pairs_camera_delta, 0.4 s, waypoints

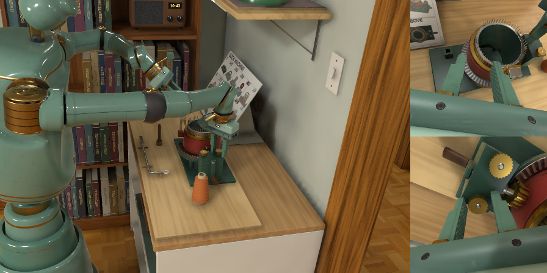R 47 50 1492, -7 87 49, -80 -34 50, 34. L -87 -142 1596, 71 67 21, -17 46 -87, 35. Base. Camera 882, 6 -88 -48

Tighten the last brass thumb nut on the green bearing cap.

R: position x=+0 y=+0 z=+0 rotation rx=+3.1 ry=-43.9 rz=-24.6 | L: position x=+0 y=+0 z=+0 | base forward=+0 left=+0 turn_left=+0.0
